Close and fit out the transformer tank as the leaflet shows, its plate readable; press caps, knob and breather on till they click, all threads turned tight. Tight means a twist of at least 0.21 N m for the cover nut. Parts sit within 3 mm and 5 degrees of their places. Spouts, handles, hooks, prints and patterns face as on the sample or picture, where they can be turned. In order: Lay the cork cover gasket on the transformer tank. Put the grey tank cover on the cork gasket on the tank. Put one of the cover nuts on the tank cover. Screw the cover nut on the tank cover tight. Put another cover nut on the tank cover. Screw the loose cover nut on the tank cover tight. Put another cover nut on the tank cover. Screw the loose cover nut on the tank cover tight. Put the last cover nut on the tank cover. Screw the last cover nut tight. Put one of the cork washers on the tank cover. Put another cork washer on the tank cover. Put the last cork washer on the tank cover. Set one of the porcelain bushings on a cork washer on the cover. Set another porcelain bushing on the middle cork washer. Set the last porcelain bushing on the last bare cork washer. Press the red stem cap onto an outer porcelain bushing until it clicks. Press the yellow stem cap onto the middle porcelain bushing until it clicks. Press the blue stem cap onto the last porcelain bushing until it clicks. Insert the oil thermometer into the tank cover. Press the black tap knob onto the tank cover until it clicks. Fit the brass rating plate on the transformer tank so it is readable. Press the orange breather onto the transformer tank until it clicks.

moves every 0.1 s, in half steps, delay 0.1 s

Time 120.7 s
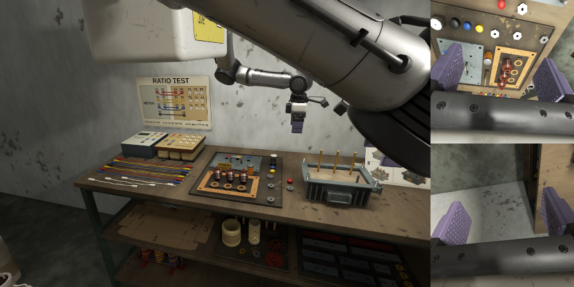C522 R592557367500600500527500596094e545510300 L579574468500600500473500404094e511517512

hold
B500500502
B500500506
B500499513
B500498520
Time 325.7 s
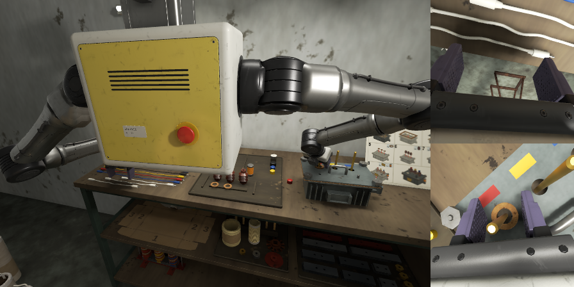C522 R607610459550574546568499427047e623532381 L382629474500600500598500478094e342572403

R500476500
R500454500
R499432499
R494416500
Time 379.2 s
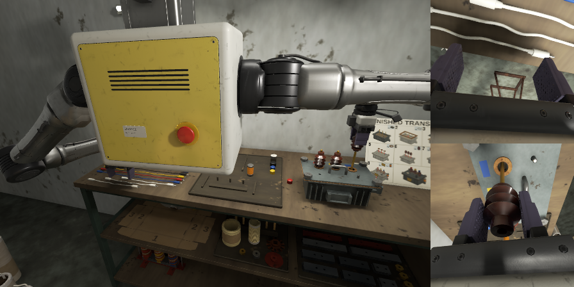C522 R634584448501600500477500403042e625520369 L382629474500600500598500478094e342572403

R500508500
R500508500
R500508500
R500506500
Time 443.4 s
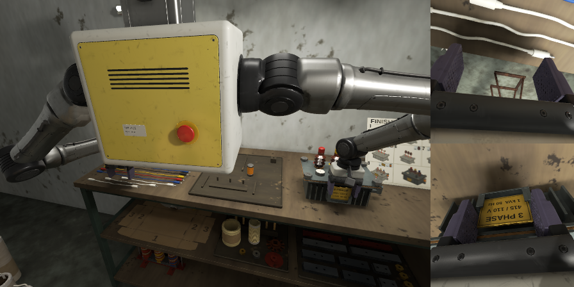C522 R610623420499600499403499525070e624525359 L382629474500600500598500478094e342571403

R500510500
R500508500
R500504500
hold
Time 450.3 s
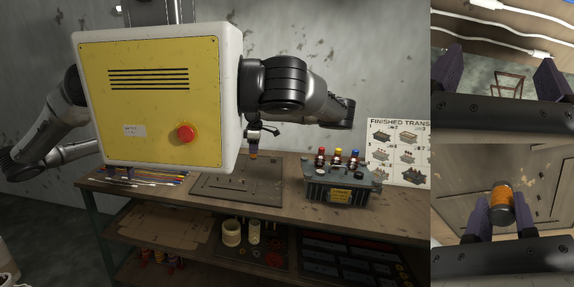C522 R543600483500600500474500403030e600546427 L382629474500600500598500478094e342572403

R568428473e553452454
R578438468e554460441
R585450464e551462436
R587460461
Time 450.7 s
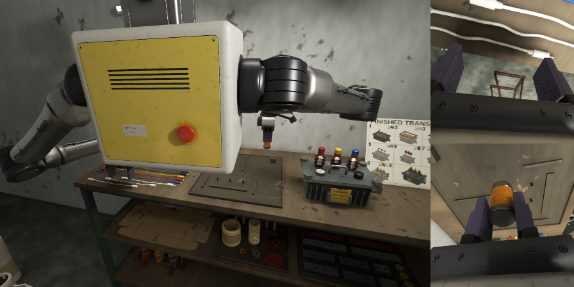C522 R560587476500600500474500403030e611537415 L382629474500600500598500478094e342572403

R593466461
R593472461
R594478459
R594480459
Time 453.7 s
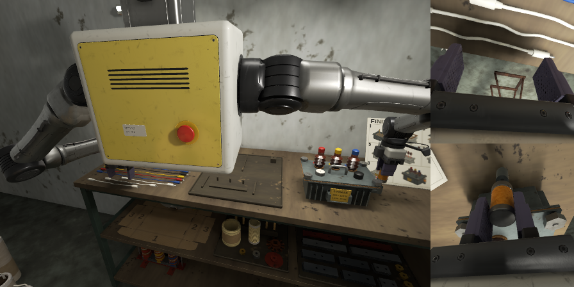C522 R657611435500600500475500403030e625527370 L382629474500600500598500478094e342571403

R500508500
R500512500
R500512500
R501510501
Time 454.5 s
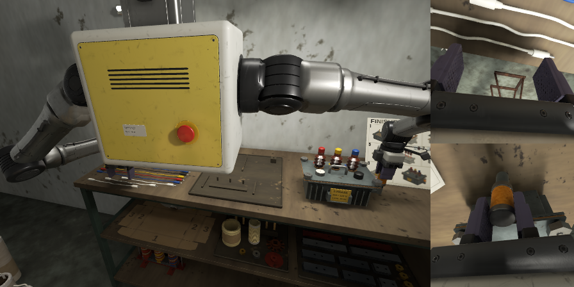C522 R657615435500600500475500403030e624529372 L382629474500600500598500478094e342571403

R500510500
R500510500
R500510500
R500514500
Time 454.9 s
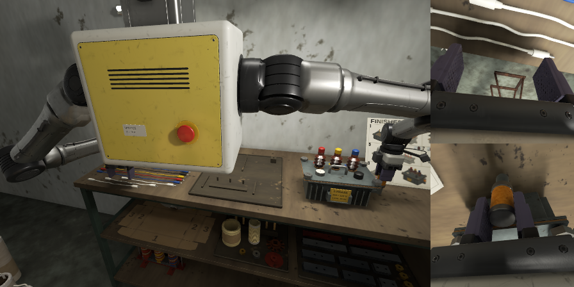C522 R657617435499600500475500403030e624530373 L382629474500600500598500478094e342571403

R500518500
R499522499
R499524499
hold
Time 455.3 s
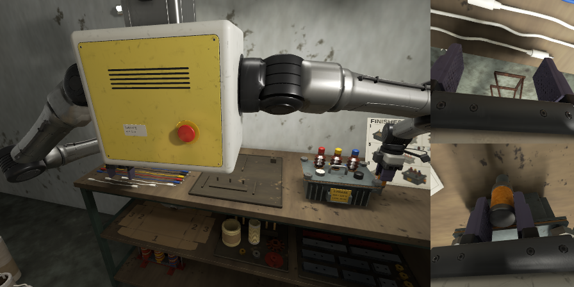C522 R658617435499600500475500403030e624530373 L382630474500600500598500478094e342571403

hold
R494512500
R497502500500498500510
R500500500500498500509
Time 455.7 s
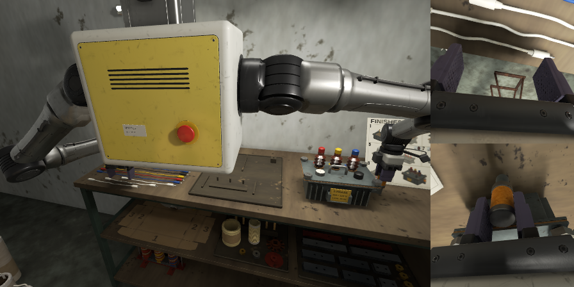C522 R657617435500600500475500403030e624530372 L382630474500600500598500478094e342572403

R500500500500500500500
hold
hold
hold
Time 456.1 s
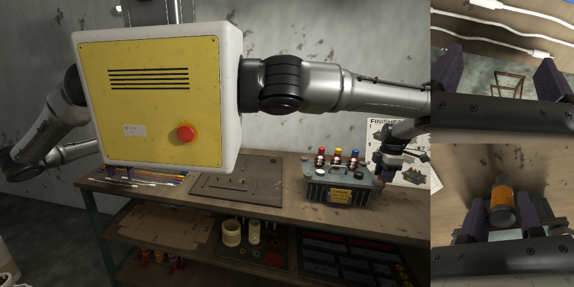C522 R657617435500600500475500403039e624530373 L382629474500600500598500478094e342571403

R500496500
R500484500
R501466501500500500540
R506444500500500500540
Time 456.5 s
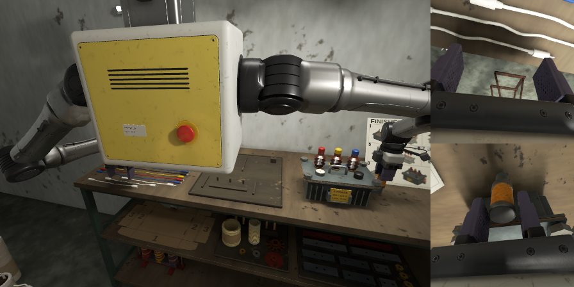C522 R657613435500600500475500403039e624528371 L382629474500600500598500478094e342571403

R511424497500500500540
R527412492500500500540
R539412490500500500540
R546418488500500500536
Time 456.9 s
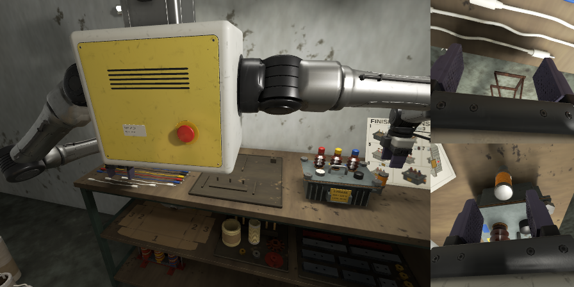C522 R663595434500600500475500403067e625523366 L382629474500600500598500478094e342571403

R546428488
R529454492
R513478498
R503492500
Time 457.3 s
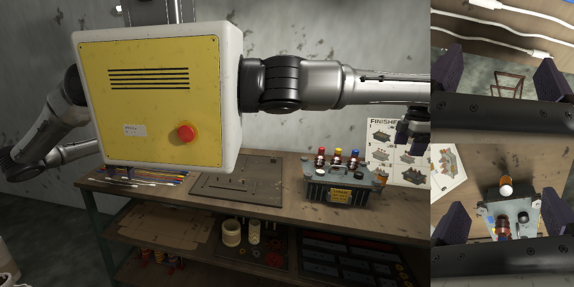C522 R669584432500600500475500403094e625521365 L382629474500600500598500478094e342571403

R500498500
hold
hold
hold
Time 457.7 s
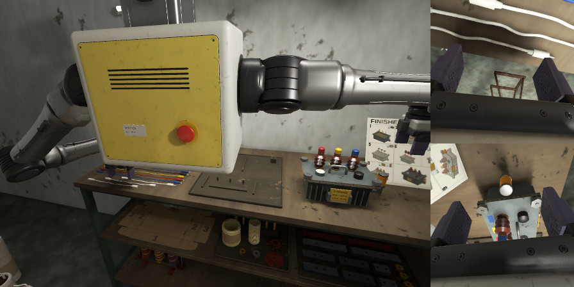C522 R669584432500600500475500403094e625521365 L382629474500600500598500478094e342571403

hold
hold
hold
hold
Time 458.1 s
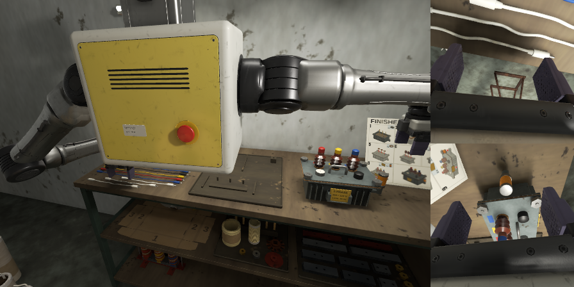C522 R669584432500600500475500403094e625521365 L382629474500600500598500478094e342571403

done
